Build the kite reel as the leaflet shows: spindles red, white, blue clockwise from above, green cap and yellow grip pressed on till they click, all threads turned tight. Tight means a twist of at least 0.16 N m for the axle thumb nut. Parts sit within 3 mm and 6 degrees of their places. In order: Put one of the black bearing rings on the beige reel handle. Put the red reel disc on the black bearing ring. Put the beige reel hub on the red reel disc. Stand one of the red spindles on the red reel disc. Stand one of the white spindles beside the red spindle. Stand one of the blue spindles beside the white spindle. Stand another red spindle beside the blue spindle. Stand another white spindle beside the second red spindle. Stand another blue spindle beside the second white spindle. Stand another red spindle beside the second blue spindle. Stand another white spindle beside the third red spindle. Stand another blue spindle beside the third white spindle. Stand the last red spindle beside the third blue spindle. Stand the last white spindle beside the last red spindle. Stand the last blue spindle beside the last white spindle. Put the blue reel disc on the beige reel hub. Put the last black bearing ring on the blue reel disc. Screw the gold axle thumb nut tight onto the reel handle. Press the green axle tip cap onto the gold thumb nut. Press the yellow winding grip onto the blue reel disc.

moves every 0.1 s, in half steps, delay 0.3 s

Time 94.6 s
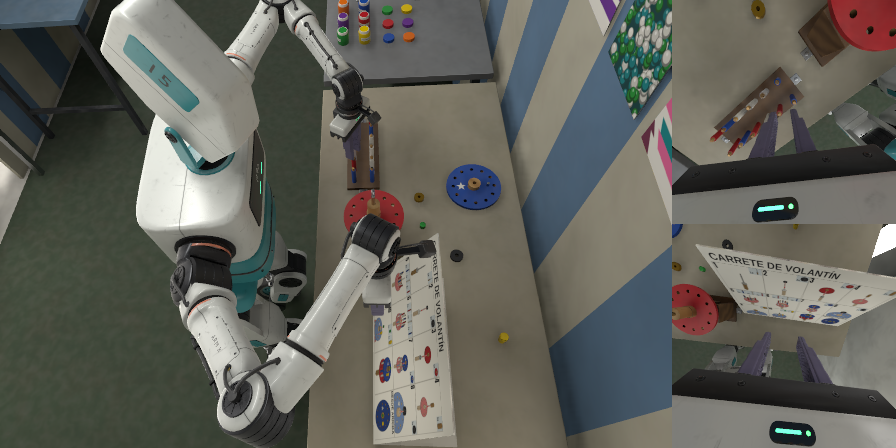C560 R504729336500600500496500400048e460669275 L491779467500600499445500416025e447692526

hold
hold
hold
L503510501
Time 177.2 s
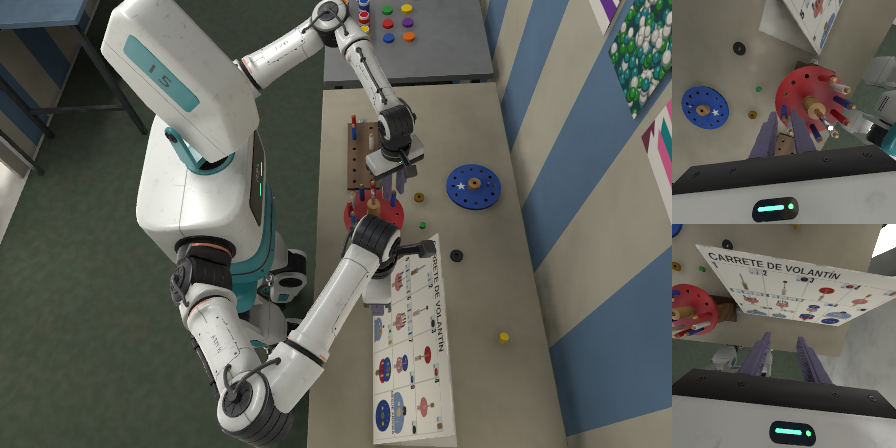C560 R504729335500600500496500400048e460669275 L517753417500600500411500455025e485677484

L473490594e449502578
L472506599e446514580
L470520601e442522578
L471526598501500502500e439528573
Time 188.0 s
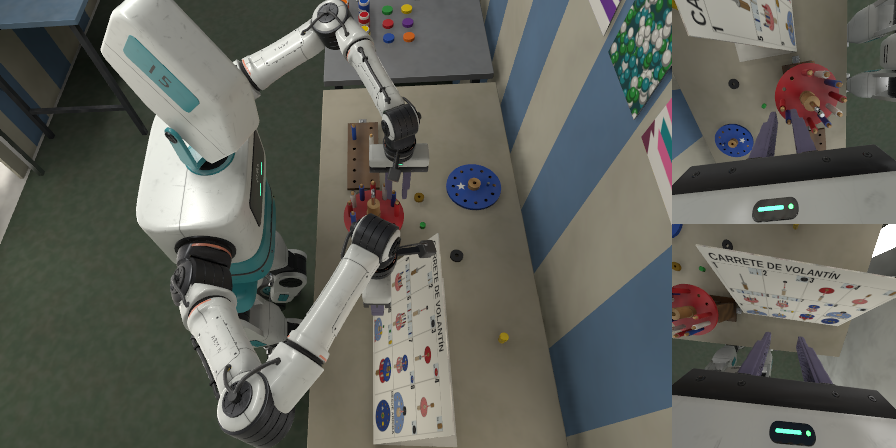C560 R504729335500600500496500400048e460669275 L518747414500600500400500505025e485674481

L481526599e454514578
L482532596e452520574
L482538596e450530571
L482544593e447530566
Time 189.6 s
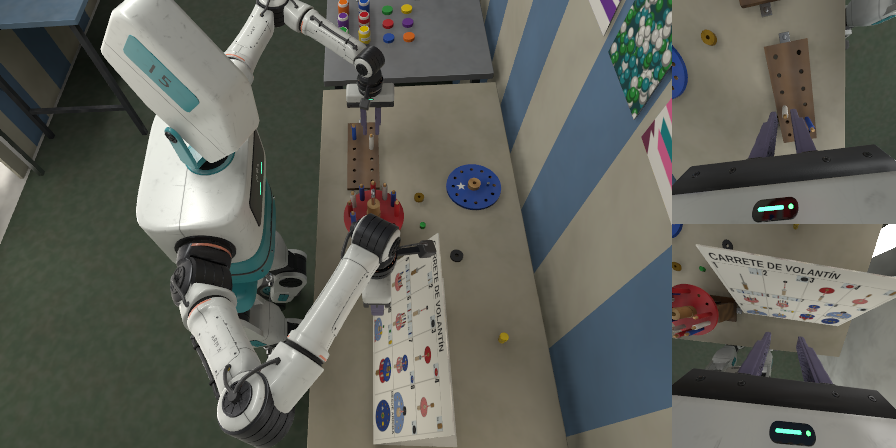C560 R504729336500600500496500400048e460669275 L505780488500600500400500505025e443696528

hold
hold
hold
L503510501e502492499
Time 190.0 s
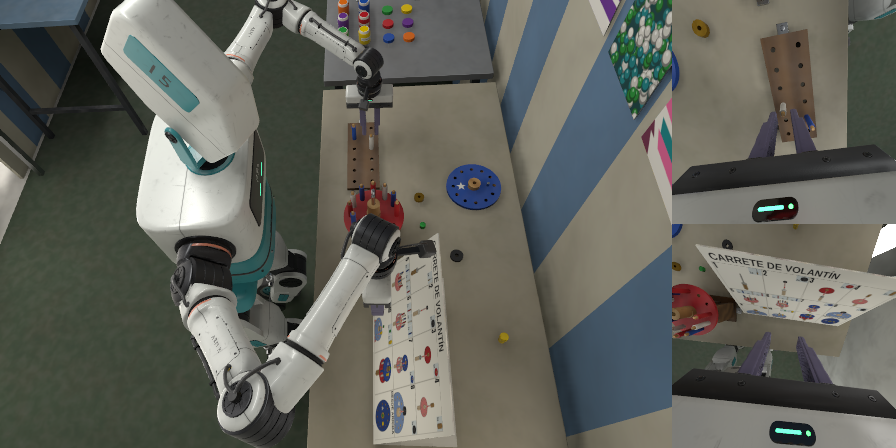C560 R504729335500600500496500400048e460669275 L505782489500600500400500505025e443697528

L503520501500502500500
L503530501
L500538500
L500530500
L502518499
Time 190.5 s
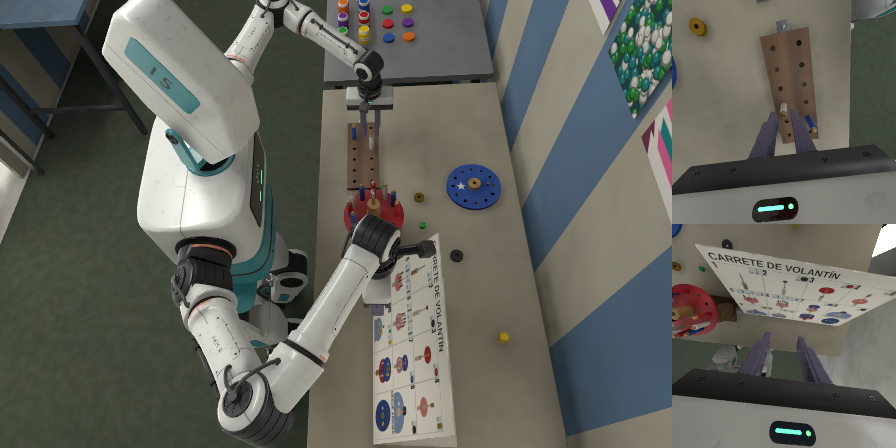C560 R504729335500600500496500400048e460670275 L505786489500600500400500506025e444696527

L500508500
hold
hold
L500500500500500500483
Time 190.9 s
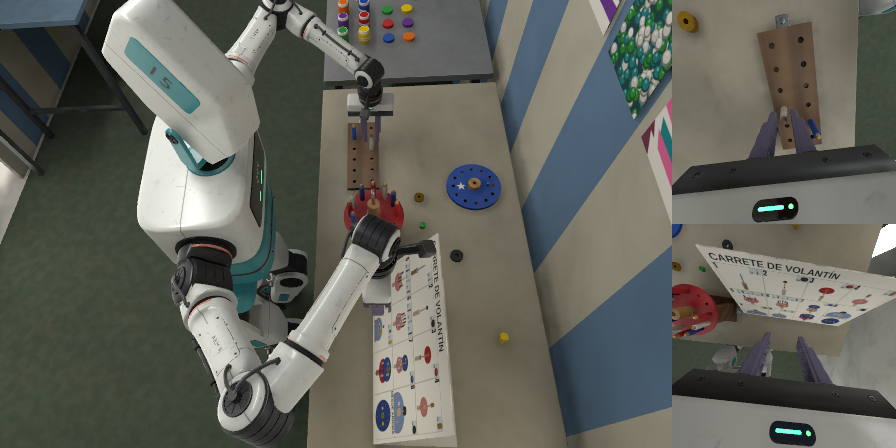C560 R504729335500600500496500400048e460670275 L505791489500600500400500506025e446697527

hold
hold
hold
hold
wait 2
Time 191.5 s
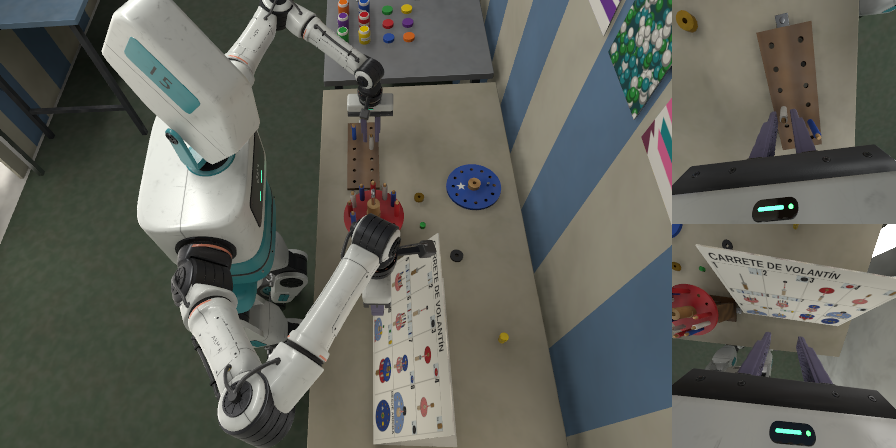C560 R504729335500600500496500400048e460670275 L505791489500600500400500506013e445698527

L500498500500500500495
hold
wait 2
L500486500
L501468497
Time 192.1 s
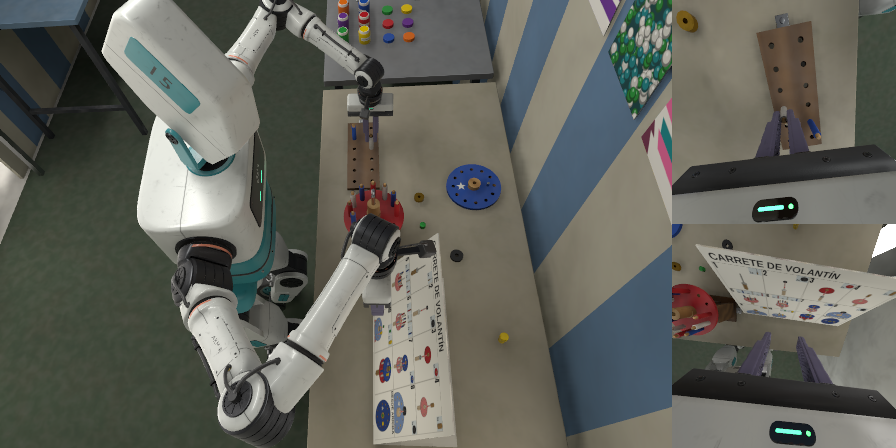C560 R504729335500600500496500400048e460670275 L505790489500600500400500506013e445697527

L503442489500502500500
L504418476500506500500
L505408459500510500500
L508410444500510500500e528464485
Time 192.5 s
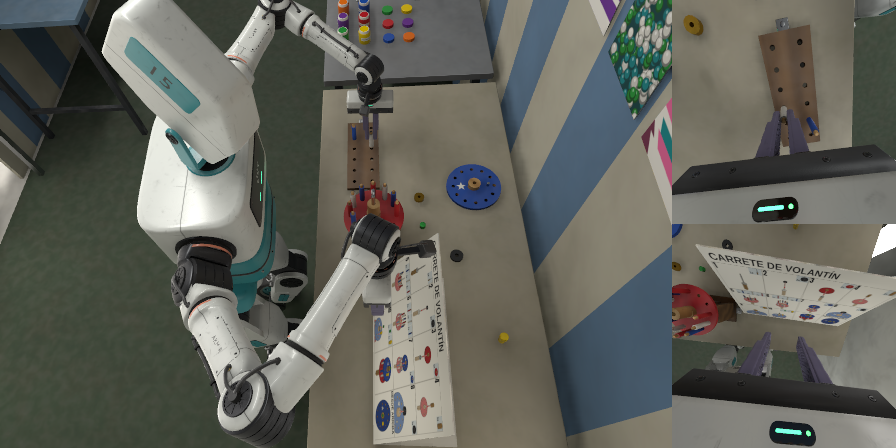C560 R504729336500600500496500400048e460670275 L505783488500600500400500506013e444696527

L511416430501510502500
L513422422501510502500
L512428417498508501500
L512432413498508501500
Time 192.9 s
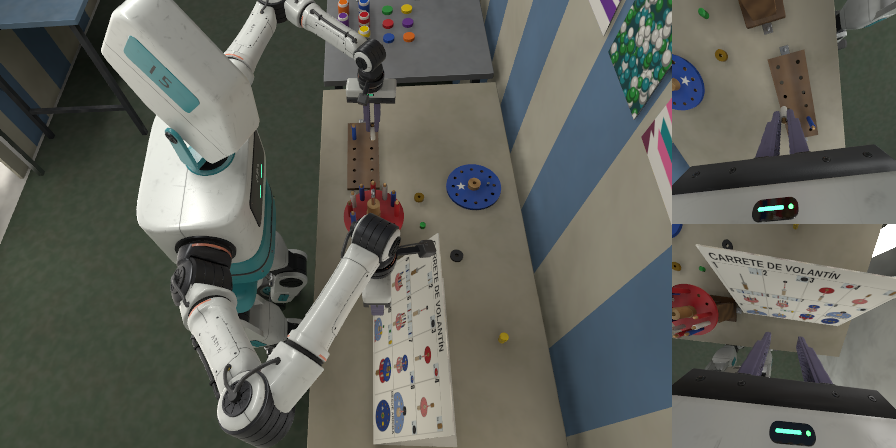C560 R504729336500600500496500400048e460669275 L507763477501600500401501514013e449689525

L513436410498510501500e554452450
L513440407500510500500
L514444404499508498500
L515448402497508499500
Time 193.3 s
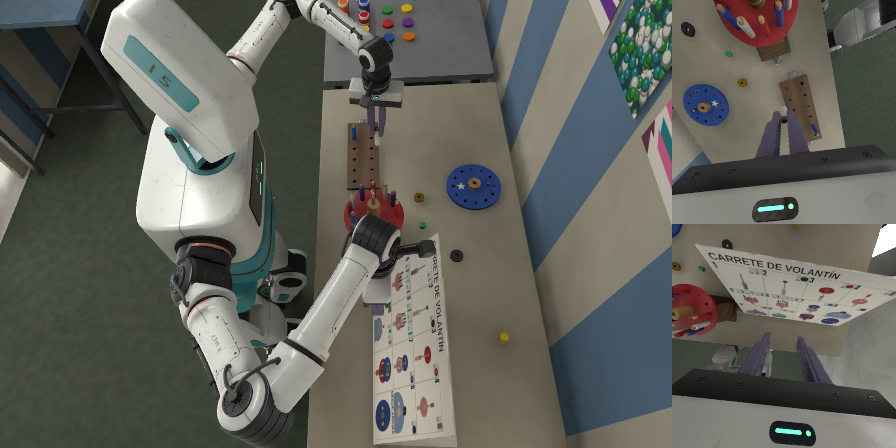C560 R504729336500600499496499400048e460669275 L509748458500600500402500521013e461680515

L515454402498510501500e549464427
L515458399500510500500e547464420
L517466393499510498500e545472416
L517474393499510498500e541480414
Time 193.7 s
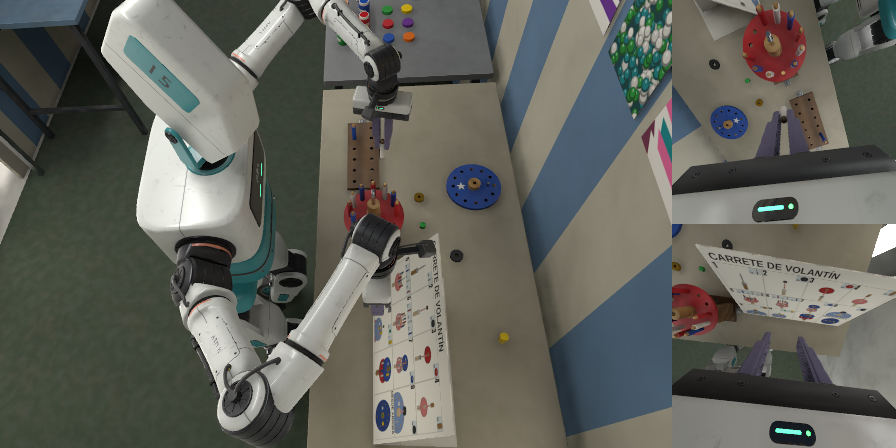C560 R504729336500600499496499400048e460669275 L512737437500600500404499527013e473671500

L515492395499510498500e537490411
L515510399497508499500e535502415
L512542424497508499500e529516437
L508570453499508498500
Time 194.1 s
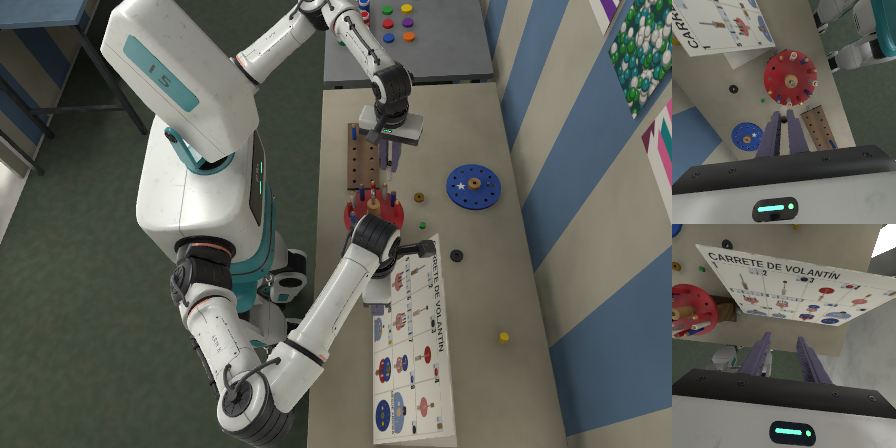C560 R504729335500600499496499400048e460669275 L515731413500600501406500534013e482667480

L504588479
L501590494
L501570502e509528504
L501542502
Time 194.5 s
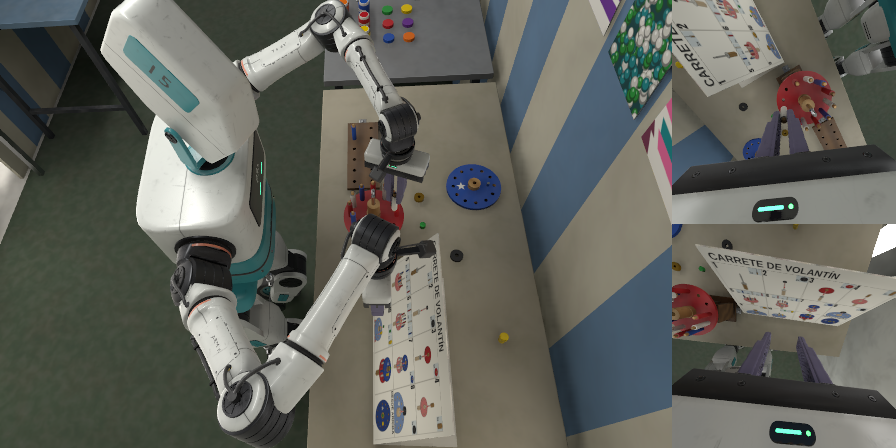C560 R504729335500600500496500400048e460669275 L517745401500600500408500539013e488672470

L500520500
hold
hold
hold
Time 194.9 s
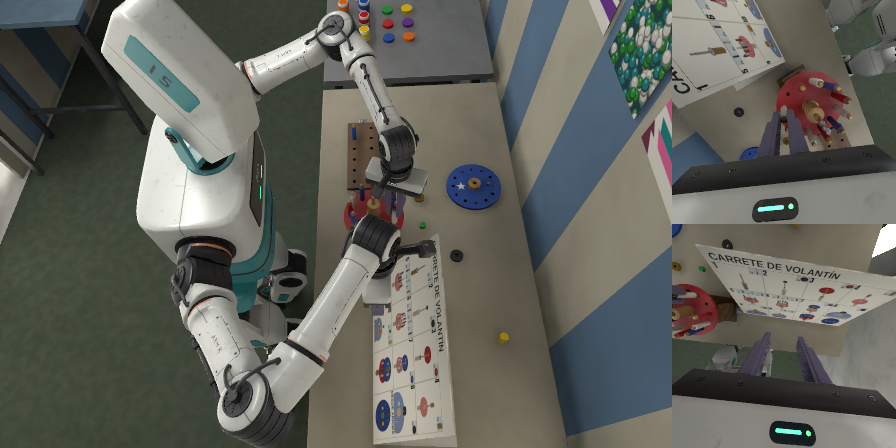C560 R504729335500600500496500400048e460669275 L517756401500600500408500539013e489677470

hold
L498500501
L498504501
L498506501
L498508501
L500510500
L500510500
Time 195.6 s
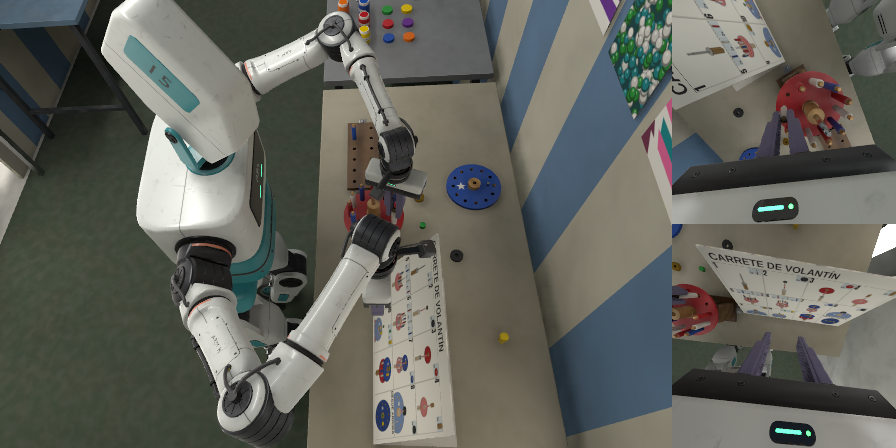C560 R504729335500600500496500400048e460669275 L517756401500600500408500539013e489677470

L500510500
L500508500
L500506500
hold
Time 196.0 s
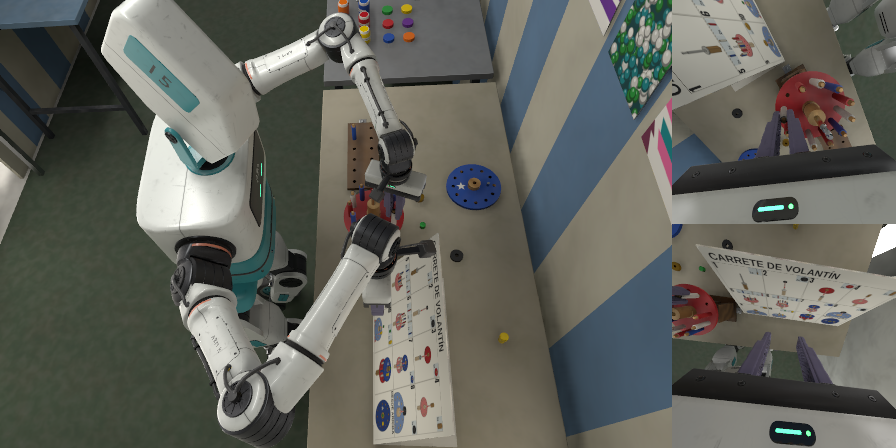C560 R504729335500600500496500400048e460669275 L517758401500600500408500539013e490678471

hold
hold
L502500499500500500512
hold
